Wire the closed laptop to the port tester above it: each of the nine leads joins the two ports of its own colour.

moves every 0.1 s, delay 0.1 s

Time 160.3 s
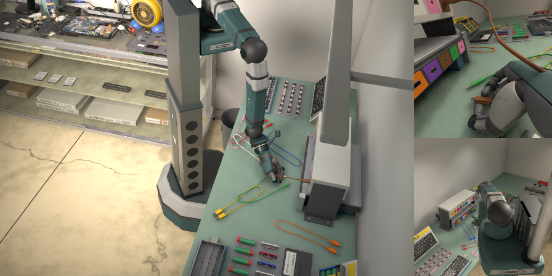C544 R582815520570566474466500406011t518527607i518561608m506545563e546696575

R499501500
hold
hold
hold
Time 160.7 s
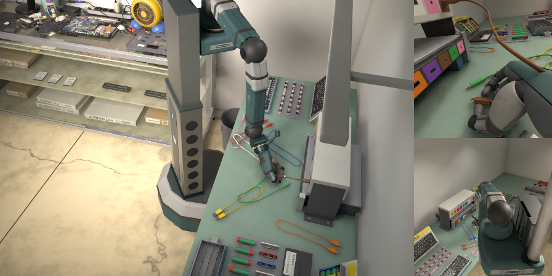C544 R582815520570566474465500406011t518527607i518562608m506545563e546696575

R500500501505499504500t500498499i499506500m500499503
R499499501510498508500t499498499m500499507
R499499501512497509500t500501499m500498507
R499499500512497509500t500503500i499503501m500500506
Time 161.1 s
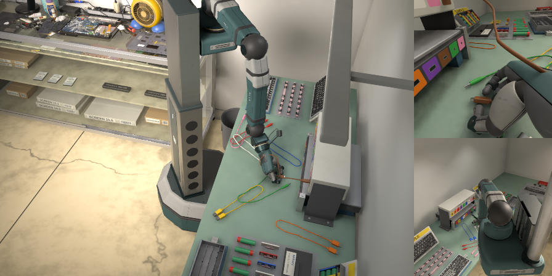C544 R581815521565574483467507406013t517526606i517566608m506544569e546689574

R499499500513497509500m500500503
R499499501513497509500m500500504
R499499501513496509500m500500502
R499499501513496509500i499501501m500500502
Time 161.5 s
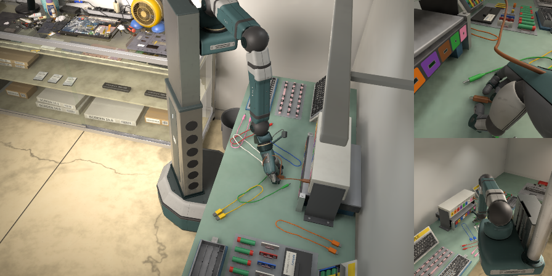C544 R580814521553585503471522407011t518529606i517566608m506543574e546682574

R499500500513496508500
R499500500512497507500
R500501501508498505500i499500500
hold
